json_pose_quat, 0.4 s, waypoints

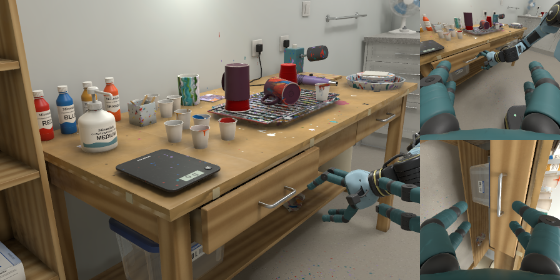R 440 -290 69, 66 -55 -51, 37 -36 86, 65, tips 19 -41 131, 19 40 131, -19 41 131, -19 -41 131. L 421 92 272, -7 -98 -17, -100 7 3, 112, tips 19 66 131, 19 -66 131, -19 -66 131, -19 66 131. Camera 735 558 525, -3 -94 -33, -100 4 -3
{"right": {"position": [0.440, -0.290, 0.069], "rotation": [0.443, 0.796, 0.352, 0.216], "gripper": 0.065, "thumb": [0.019, -0.041, 0.131], "index": [0.019, 0.040, 0.131], "middle": [-0.019, 0.041, 0.131], "ring": [-0.019, -0.041, 0.131]}, "left": {"position": [0.421, 0.092, 0.272], "rotation": [0.481, 0.529, -0.551, 0.430], "gripper": 0.112, "thumb": [0.019, 0.066, 0.131], "index": [0.019, -0.066, 0.131], "middle": [-0.019, -0.066, 0.131], "ring": [-0.019, 0.066, 0.131]}}

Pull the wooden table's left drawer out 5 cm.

{"right": {"position": [0.438, -0.289, 0.070], "rotation": [0.444, 0.796, 0.351, 0.214], "gripper": 0.066, "thumb": [0.019, -0.042, 0.131], "index": [0.019, 0.041, 0.131]}, "left": {"rotation": [0.480, 0.529, -0.551, 0.431]}}
